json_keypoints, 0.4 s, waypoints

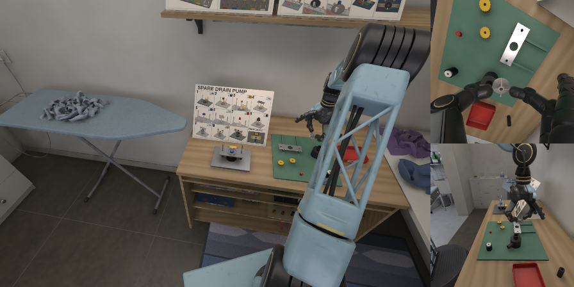R 641 -482 931, -1 0 -100, 100 -1 -1, 30, tips 0 -30 158, 30 114 166, 0 23 160, -30 113 166. Camera 18 183 1639, 68 -17 -71, -24 -97 0
{"arm": {"points": [641.9, -482.7, 1050.6, 616.0, -482.1, 930.8, 665.7, -482.4, 930.4], "thumb": [0.0, -29.7, 158.1], "index": [30.3, 113.8, 165.7], "middle": [0.0, 23.3, 160.5], "ring": [-30.3, 112.7, 166.5]}}

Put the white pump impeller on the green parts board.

{"arm": {"points": [659.0, -554.8, 992.4, 641.5, -556.4, 872.5, 675.9, -553.8, 872.4], "thumb": [0.0, -26.7, 156.8], "index": [30.3, 112.4, 166.0], "middle": [0.0, 19.3, 158.5], "ring": [-30.3, 113.2, 166.1]}}
